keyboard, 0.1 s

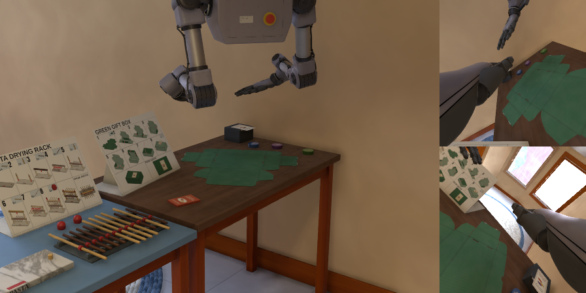R 171 626 2858, -24 97 5, -94 -24 23, 28, tips 56 104 74, 30 140 101, 5 153 102, -20 145 97, -44 120 88. L -113 627 2603, 14 97 20, -54 24 -81, 28, tips 55 -104 74, 30 -141 100, 5 -153 102, -20 -145 98, -44 -120 88. Base. Camera 1707, 0 28 96, 100 0 0

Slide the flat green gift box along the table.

L> x1 B -5 -24 2.5
